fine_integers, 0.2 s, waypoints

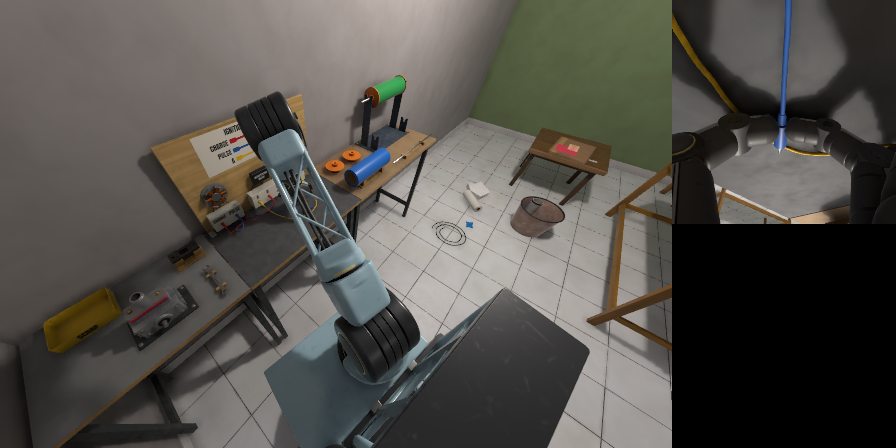R 745 -251 6, -9 -19 -98, 88 -48 1, 4, tips 0 -17 157, 30 122 159, 0 11 159, -30 115 164. Base. Camera 1 154 829, 52 -41 -75, -62 -78 0
74477,-25075,561,25902,15278,-2694,391,0,-1656,15684,3034,12215,15930,0,1066,15928,-3034,11535,16448,0,0,0

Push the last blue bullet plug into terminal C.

74720,-24182,800,26051,15462,-3110,0,0,236,14579,3034,11058,16835,0,-1839,13821,-3034,10736,16948,-5,0,1
